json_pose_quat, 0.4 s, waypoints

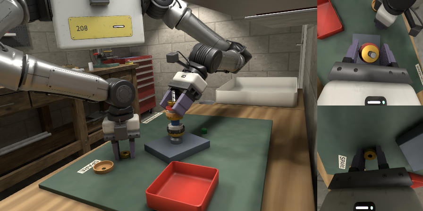R 329 -18 27, -1 0 -100, 28 96 -1, 31. L 359 123 142, 10 -70 -71, -99 -15 0, 55. Base. Camera 920 -123 306, -91 33 -25, 36 93 -8
{"right": {"position": [0.329, -0.018, 0.027], "rotation": [0.002, -0.140, -0.990, 0.003], "gripper": 0.031}, "left": {"position": [0.359, 0.123, 0.142], "rotation": [0.251, 0.700, -0.602, 0.290], "gripper": 0.055}, "base": [0.000, 0.000, 0.000]}

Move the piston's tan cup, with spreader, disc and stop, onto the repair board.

{"right": {"position": [0.329, -0.018, 0.031], "rotation": [0.002, -0.139, -0.990, 0.002], "gripper": 0.040}, "left": {"position": [0.359, 0.123, 0.146], "rotation": [0.249, 0.700, -0.603, 0.290], "gripper": 0.043}}
